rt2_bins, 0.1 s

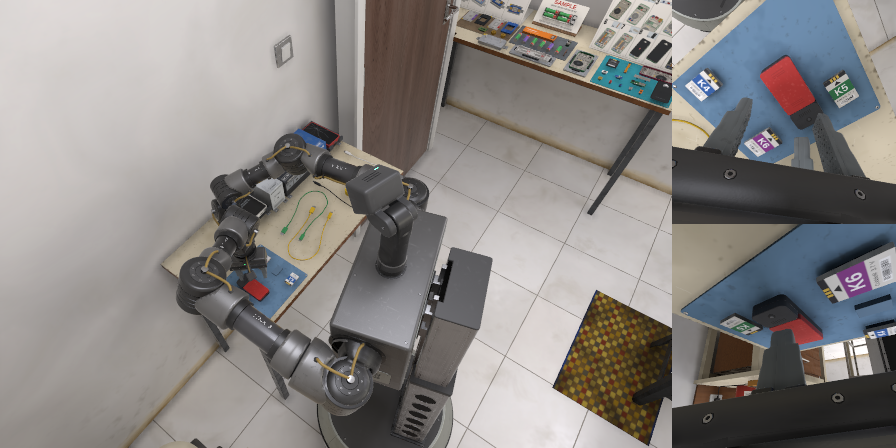R 549 -83 880, -38 49 -79, -66 -74 -14, 0. L 484 -43 928, 0 0 -100, 90 43 0, 62. Base. Camera -38 522 2158, 23 -55 -81, -94 -34 -3

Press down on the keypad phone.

0 128 128 128 128 128 128 255 129 128 124 128 128 161 111 128 128 128
